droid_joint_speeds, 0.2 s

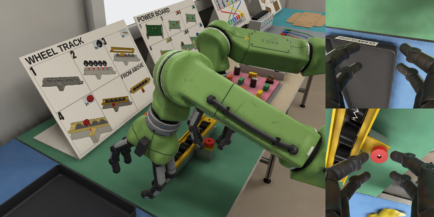R joints -15 -4 51 52 152 124 -43, 493 -25 67, -8 24 -97, -95 -30 0, 32, tips 18 -24 146, 18 24 147, -18 24 146, -18 -24 146. L joints -1 17 1 96 142 114 130, 604 184 106, 36 -1 -93, -91 23 -36, 60, tips 18 38 147, 18 -38 147, -18 -38 147, -18 38 147. Torso joints 768. Base. Camera 407 569 528, 29 -80 -52, -94 -34 0

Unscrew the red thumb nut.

[-0.06, -0.25, -0.23, 0.69, 0.10, -0.48, 2.47, 0.75, 0.000, 0.000, 0.000, 0.000, 0.000, 0.000, 0.000, 0.000, 0.000, 0.000, 0.000, 0.000, 0.00, 0.00, 0.00, -0.01, 0.00, -0.01, 0.00, 0.53, 0.000, 0.000, 0.000, 0.000, 0.000, 0.000, 0.000, 0.000, 0.000, 0.000, 0.000, 0.000, 0.001, 0.000, 0.000, 0.00]
